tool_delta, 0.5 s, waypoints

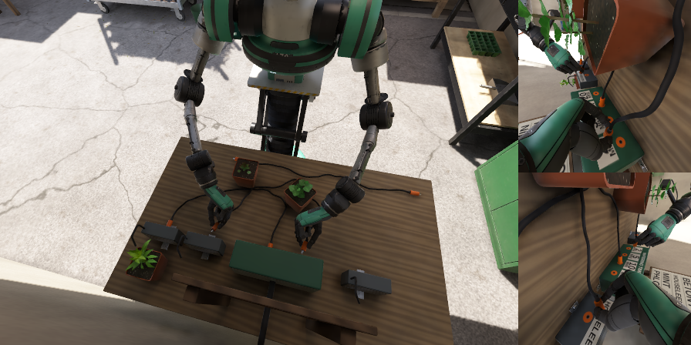R -167 765 247, -31 63 -71, 95 19 -25, 3, tips 19 34 124, 16 59 125, 7 45 63, -10 43 56, -22 42 51. L 120 762 179, -11 64 -76, 97 -10 -22, 2, tips 14 -34 123, 22 -58 125, 7 -45 63, -10 -43 56, -22 -42 51. Base. Camera 837, -3 86 50, 100 3 0

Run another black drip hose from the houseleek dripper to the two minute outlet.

R503499503500500500497t499509497i501491497m500500500r500500500l501499501 L501496503501500501498t505493498i495507497m500500501r500500500l500500500 B500500500
